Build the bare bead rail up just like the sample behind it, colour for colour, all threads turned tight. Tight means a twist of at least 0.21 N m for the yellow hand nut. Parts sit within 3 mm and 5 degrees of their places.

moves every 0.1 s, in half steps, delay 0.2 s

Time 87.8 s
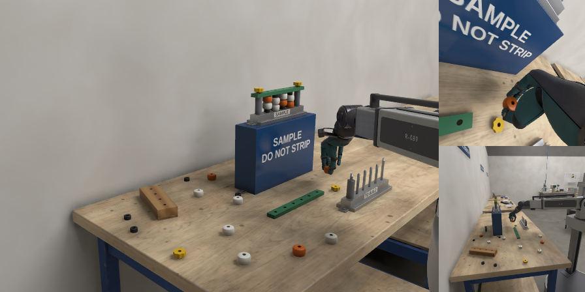C516 R596613587500600501484499599026t515525622i522564623m504568622r488560620l472562608e605562536

R551464490498462498500
R555464487500462500500t502511497
R558464483500462500500t502510497
R561464480500462498500t502509498i499493499
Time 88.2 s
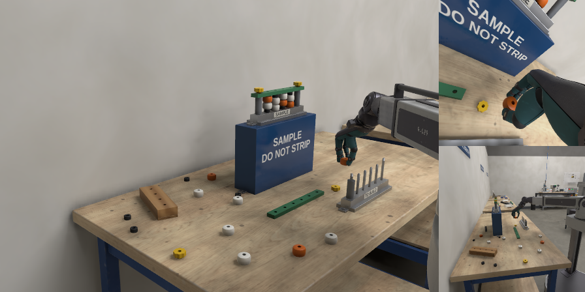C516 R608605585500600500456500590025t515526622i521564623m504568623r488560620l472562608e621555536

R563464479500462498500
R561464480498464500500m500499500
R555470481498466500500t501509498i500494499
R546482485498468498500t501508498
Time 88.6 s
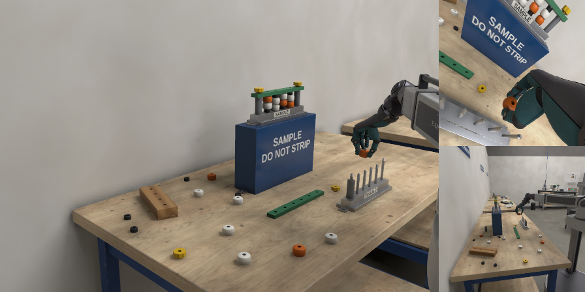C516 R622597581500600501432499573026t515525622i521564623m504567623r488560620l472562608e637549537

R529496490498476498500
R514506497500486498500
R504508499t501505499i499496499m500500499
hold
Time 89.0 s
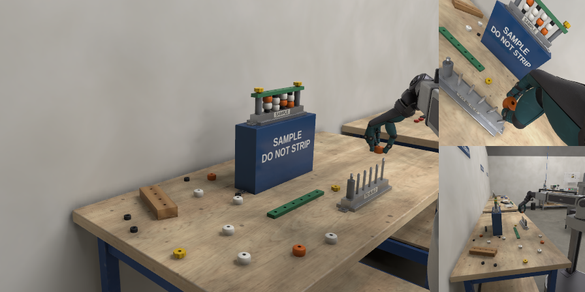C516 R631594578500600500418500558026t515525622i521564623m504567623r488560620l472562608e649545540

R498500498498500500500
hold
R498498500m500500501
R496502499t500506499
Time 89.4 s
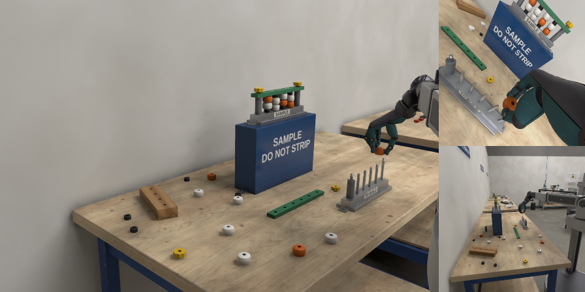C516 R631595578500600500417500556026t515525622i521564623m504568622r488560620l472562608e650546540

R492516489
R488530482i500496499
R491530485t501505499
R495522495
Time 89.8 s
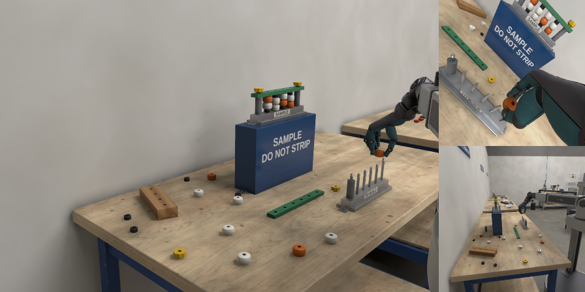C516 R630597576500600500418500557027t515525622i521564623m504568623r488560620l472562608e650547540

R497516505
R495514507
R497510505
R498506498
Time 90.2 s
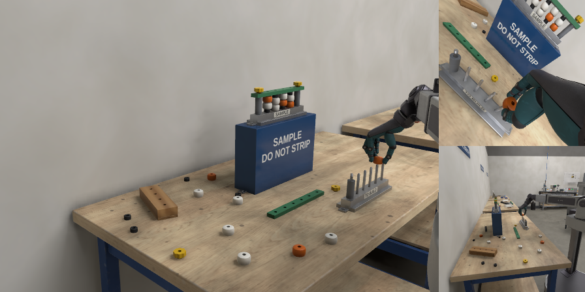C516 R630602575500600500418500557027t515525622i521564623m504568623r488560620l472562608e649552538

hold
hold
hold
R498512500
R498526500
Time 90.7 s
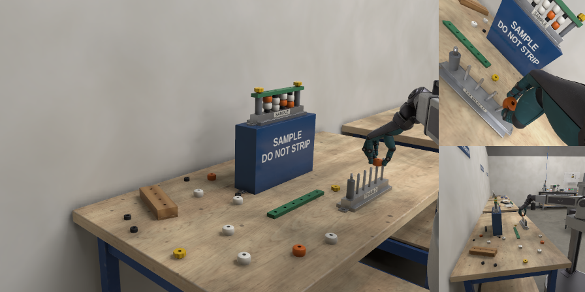C516 R629604576500600500418500557027t515525622i521564623m504568623r488560620l472562608e649553538

R498538500
R498548498
R498546498
R498538500t500504499i500497500
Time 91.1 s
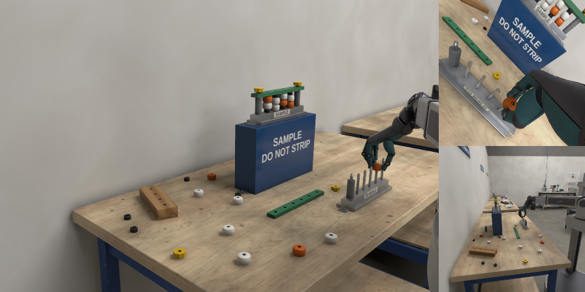C516 R629608576500600500418500557027t515525622i521564623m504568623r488560620l472562608e649558539

R498528500t500501500i500499500
R498518498t500499500i500501500
R498508498m500501500r500501500l500501500
Rt500499500i500501500m500502500r500502500l500502500
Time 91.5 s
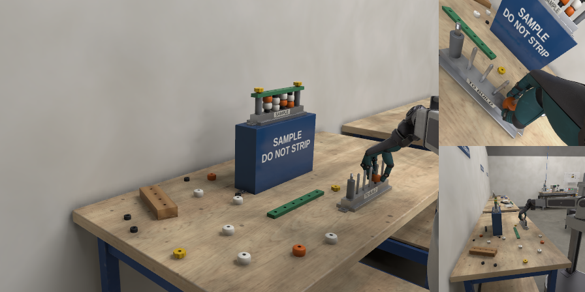C516 R630618576500600500418500557027t515524622i521564623m504568623r488560620l472562608e649565539

Rt500499500i500501500
R498498500t500497500i500503500m500504500r500504500l500504500
Rt500494500i500508500m500506500r500508500l500509500
Rt500496500i500509500r500511500l501509500
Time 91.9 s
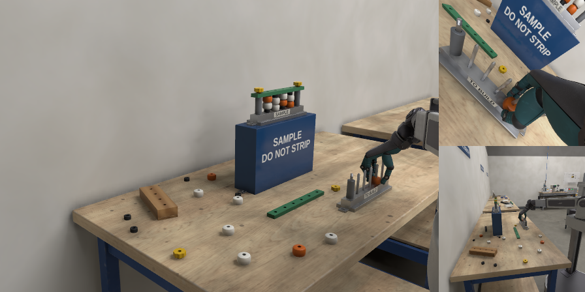C516 R630619576500600500418500557030t515523622i521566623m504570623r488562620l472564608e649566539

Rt500499500r500511500l501509500
Rl500507499
R498498500
R498486500
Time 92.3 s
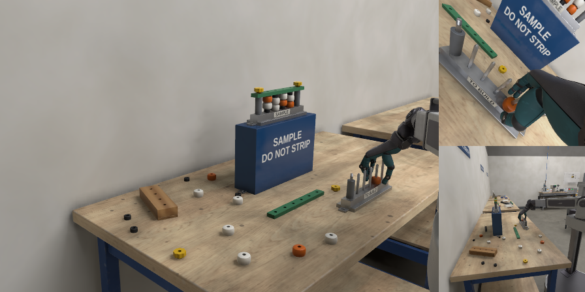C516 R630619576500600500418500557041t515519622i521575623m504575623r488574620l473574608e649566539

R498470498
R498450498
R496438499
R487434494
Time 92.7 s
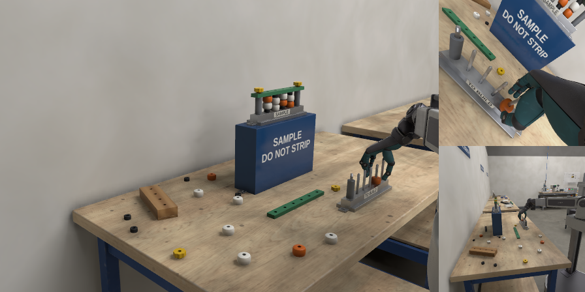C516 R630616576500600500418500557041t515520622i521575623m504575623r488576620l472578607e649563539

R473438485
R445448470500498500500
R418460457t500504500i500496500m500498500r500497500l500498500
R406470449500498500500t500503500m500499500r500496500l500496500
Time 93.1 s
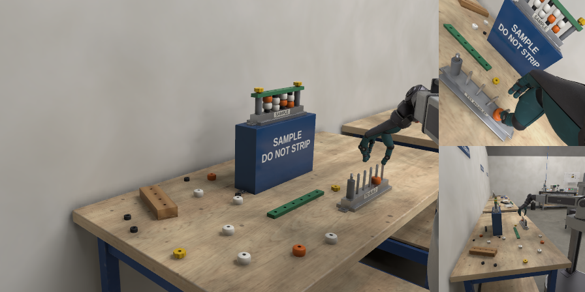C516 R625600573500600500417500556041t515520622i521575623m504575623r488576620l472578607e647552537

R402476450t501508498i500493499m500498499
R399482453500498500500t500502500i500498500m500498500
R398488457t500501500m500497500
R398496459500498502500
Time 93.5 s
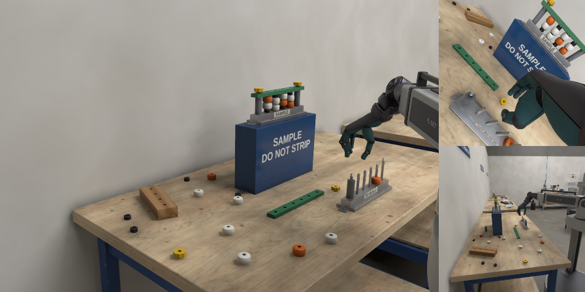C516 R608595564501600500417500555035t515523622i521571623m504574623r488572620l472574607e631546526

R397502461
R395508462
R393514464
R396518467500498502500
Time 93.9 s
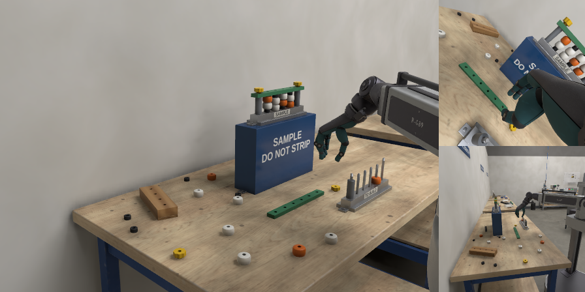C516 R586593555501600500416500554032t515524622i521571623m504571623r488572620l472574607e613545517

R394520470
R394520470500498502500
R394522470
R396524469500498500500
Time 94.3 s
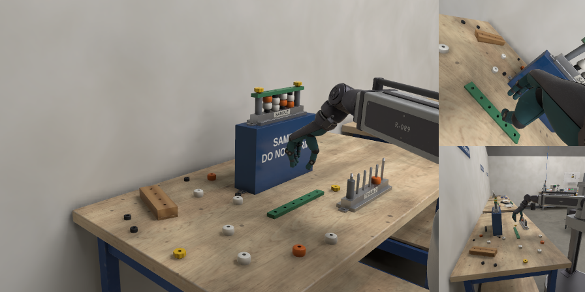C516 R560597546500600501416500554032t515524622i521571623m504571623r488572620l472574607e595548511

R396522469
R394520470
R394520468498498502500
R396518467
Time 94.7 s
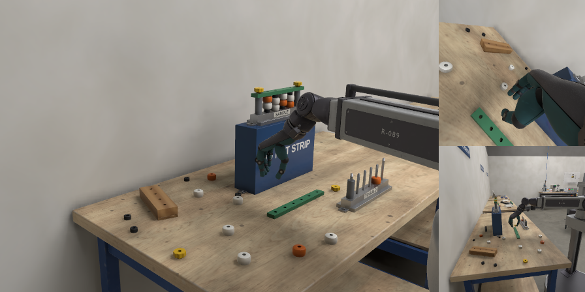C516 R540602540501600500415501553032t515524622i521571623m504571623r488572620l472574607e576551506

R395516466500498502500
R395516466
R395516466
R395514466
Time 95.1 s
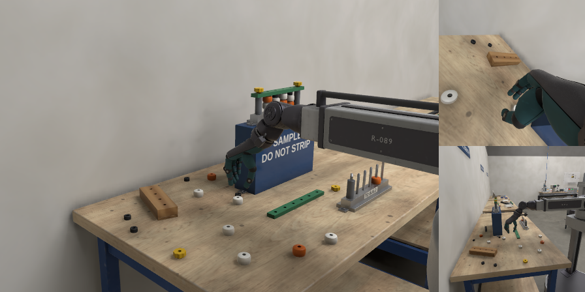C516 R514606531501600500414500552032t515524622i521571623m504571623r488572620l472574607e557555501

R395514466500498502500
R395514466
R395514466
R395516466
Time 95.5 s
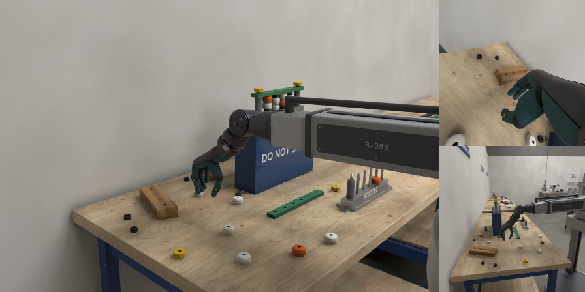C516 R491609523500600500414500551032t515524622i521571623m504571623r488572620l472574607e538557496

R395516466500498500500
R397518465
R398520467498498502500
R404522470
